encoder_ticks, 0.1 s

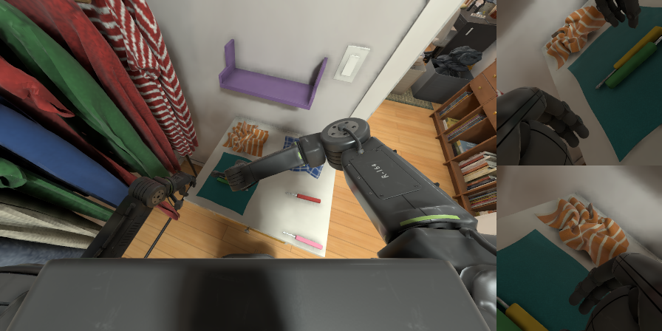R joints 75 7 -119 95 -150 73 -49, 469 64 886, 4 16 -99, 97 -25 0, 24, tips 13 21 104, 18 58 105, 3 57 105, -11 58 102, -24 59 92. L joints -14 36 -8 124 29 -62 3, 397 247 893, 1 0 -100, -93 38 -1, 29, tips 12 -18 105, 18 -60 105, 3 -60 105, -11 -60 102, -23 -62 92. Torso joints 839. Base. Head 0 57. Camera 126 27 1498, 54 -1 -84, 0 -100 2
2900,2127,691,3125,346,2875,1491,24,13,21,104,18,58,105,3,57,105,-11,58,102,-24,59,92,1884,2455,1958,3455,2383,1338,2084,29,12,-18,105,18,-60,105,3,-60,105,-11,-60,102,-23,-62,92,839,0,0,2048,2049,2700

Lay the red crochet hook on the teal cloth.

2920,2156,694,3163,352,2880,1487,24,13,20,104,18,58,105,3,58,105,-11,58,102,-24,59,92,1884,2456,1958,3455,2384,1338,2083,29,13,-19,105,18,-60,105,3,-59,105,-11,-61,102,-23,-62,92,839,0,0,2048,2049,2699
